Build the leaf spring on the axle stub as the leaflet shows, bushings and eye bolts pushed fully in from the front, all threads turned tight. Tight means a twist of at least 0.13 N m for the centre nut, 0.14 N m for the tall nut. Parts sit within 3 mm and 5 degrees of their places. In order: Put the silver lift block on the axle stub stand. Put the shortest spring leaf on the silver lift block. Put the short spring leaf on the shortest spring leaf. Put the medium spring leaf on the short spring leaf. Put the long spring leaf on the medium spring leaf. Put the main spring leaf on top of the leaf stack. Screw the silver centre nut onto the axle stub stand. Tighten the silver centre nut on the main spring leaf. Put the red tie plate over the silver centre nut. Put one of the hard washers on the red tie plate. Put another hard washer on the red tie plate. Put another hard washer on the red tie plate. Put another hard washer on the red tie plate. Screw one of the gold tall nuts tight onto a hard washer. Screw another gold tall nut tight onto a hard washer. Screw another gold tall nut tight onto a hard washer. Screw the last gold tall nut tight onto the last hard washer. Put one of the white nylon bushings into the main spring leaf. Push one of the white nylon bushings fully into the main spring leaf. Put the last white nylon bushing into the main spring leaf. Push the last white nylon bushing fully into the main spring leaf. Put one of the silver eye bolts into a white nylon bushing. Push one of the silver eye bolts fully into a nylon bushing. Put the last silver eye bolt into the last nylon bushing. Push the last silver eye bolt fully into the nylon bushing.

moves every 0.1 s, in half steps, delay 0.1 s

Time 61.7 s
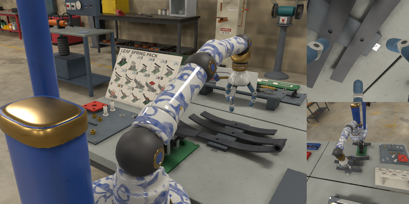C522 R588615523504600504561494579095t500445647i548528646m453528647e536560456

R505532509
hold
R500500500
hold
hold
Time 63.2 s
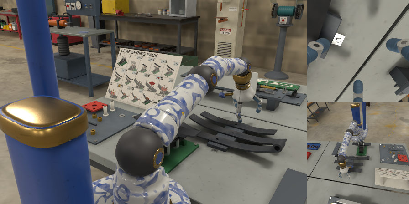C522 R603632541525592530558461571095t500445647i548528646m453528647e537568458

R498514496
R495514493
R493512491t500496501
R491510487t500494501
R489508487t500490501
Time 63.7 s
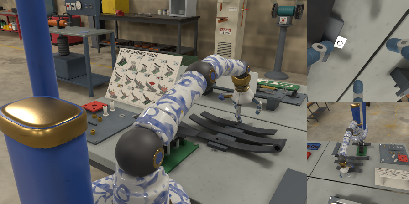C522 R602633540525592531558460571090t500452646i548528646m453528647e536564458

R489508487t500487501
R493508491t500486501
R494506495t500484500
R498496498t500482500
R498486500t500482499
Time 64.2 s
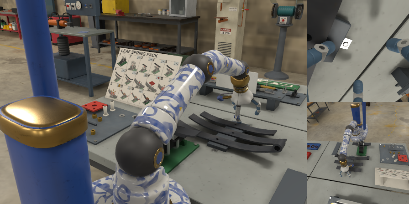C522 R600633537526591531558459571089t500452647i548528646m453528647e534559457

R495484493496500504500t500484499
R487486485489500509500t500489499
R480490476482502514500
R475490469478502518500t500503500
R471492467476500520500t500510501
